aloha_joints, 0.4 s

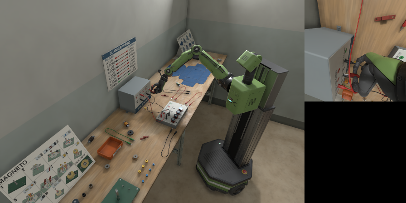R joints -32 126 95 14 -64, 624 -401 145, 94 32 -7, -8 1 -100, 0, tips 16 34 107, 24 54 109, 7 45 62, -10 44 55. Torso joints 533. Base. Camera 1072 859 1059, -27 -75 -61, -94 35 -1
[-0.550, 2.195, 1.657, 0.241, -1.116, 0.00, 0.016, 0.034, 0.107, 0.024, 0.054, 0.109, 0.007, 0.045, 0.062, -0.010, 0.044, 0.055, 0.533, 0.000, 0.000, 0.000]

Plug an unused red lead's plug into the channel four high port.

[-0.604, 2.260, 1.510, 0.515, -1.051, 0.00, 0.019, 0.045, 0.102, 0.021, 0.044, 0.103, 0.007, 0.045, 0.062, -0.010, 0.043, 0.056, 0.537, 0.000, 0.000, 0.000]
